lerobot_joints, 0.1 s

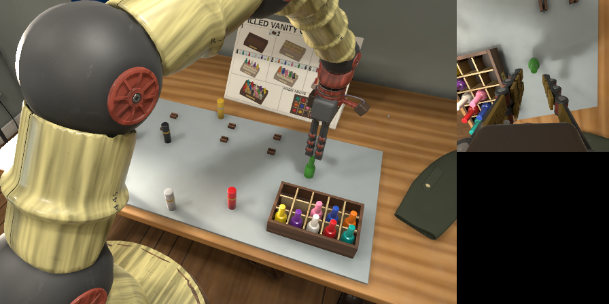R joints 13 32 41 61 0 46 -98, 688 -149 137, -1 0 -100, 100 -7 -1, 36. Torso joints 312. Base. Camera -22 -247 820, 61 32 -72, 45 -89 -1
{"j1.pos": 12.8, "j2.pos": 32.0, "j3.pos": 41.1, "j4.pos": 61.1, "j5.pos": -0.2, "j6.pos": 45.9, "j7.pos": -98.4, "grip.pos": 27, "t1.pos": 312.0, "forward.pos": 0.0, "left.pos": 0.0, "turn_left.pos": 0.0}

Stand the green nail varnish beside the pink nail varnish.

{"j1.pos": 12.9, "j2.pos": 32.6, "j3.pos": 41.7, "j4.pos": 61.0, "j5.pos": 0.1, "j6.pos": 44.2, "j7.pos": -98.8, "grip.pos": 27, "t1.pos": 312.2, "forward.pos": 0.2, "left.pos": 0.0, "turn_left.pos": 0.0}
